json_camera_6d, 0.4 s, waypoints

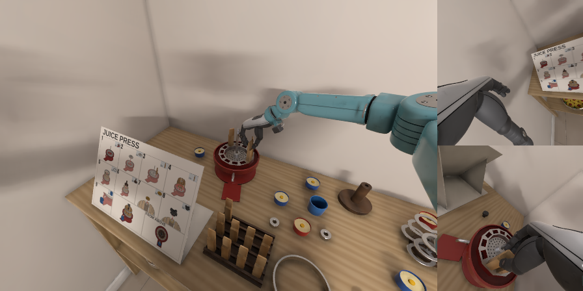R 121 -5 677, 0 79 61, -81 -36 46, 18, tips 15 31 125, 21 63 125, 4 63 126. L -493 46 206, 0 79 61, 34 57 -75, 96, tips 15 12 123, 21 -106 124, 4 -106 125. Base. Head -20 37. Camera 1429, 0 -80 -60
{"right": {"position": [0.121, -0.005, 0.677], "rotation": [-0.583, 0.496, -0.643, -0.813, -0.361, 0.458], "gripper": 0.018, "thumb": [0.015, 0.031, 0.125], "index": [0.021, 0.063, 0.125], "middle": [0.004, 0.063, 0.126]}, "left": {"position": [-0.493, 0.046, 0.206], "rotation": [0.940, -0.208, 0.272, 0.342, 0.570, -0.747], "gripper": 0.096, "thumb": [0.015, 0.012, 0.123], "index": [0.021, -0.106, 0.124], "middle": [0.004, -0.106, 0.125]}, "base": [0.000, 0.000, 0.000], "head": [-0.350, 0.649]}

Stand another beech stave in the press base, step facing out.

{"right": {"position": [0.121, -0.016, 0.668], "rotation": [-0.583, 0.496, -0.643, -0.812, -0.361, 0.458], "gripper": 0.018, "thumb": [0.015, 0.031, 0.125], "index": [0.021, 0.064, 0.125], "middle": [0.004, 0.063, 0.126]}, "left": {"position": [-0.493, 0.046, 0.207], "rotation": [0.940, -0.207, 0.272, 0.342, 0.568, -0.749], "gripper": 0.096, "thumb": [0.015, 0.012, 0.123], "index": [0.021, -0.106, 0.124], "middle": [0.004, -0.106, 0.125]}, "base": [0.000, 0.000, 0.000], "head": [-0.348, 0.649]}
